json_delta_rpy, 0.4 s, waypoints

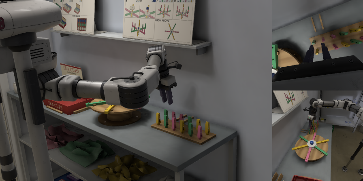R 731 -157 117, 22 0 -98, -11 -99 -2, 26. Base. Camera -351 -1126 642, 65 70 -31, 71 -70 -7

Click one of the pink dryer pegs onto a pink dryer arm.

{"arm": {"position": {"x": 7.4, "y": -24.8, "z": -25.1}, "rotation": {"roll": -1.4, "pitch": -1.7, "yaw": 4.6}}, "base": {"forward": -0.2, "left": 0.0, "turn_left": 0.0}}
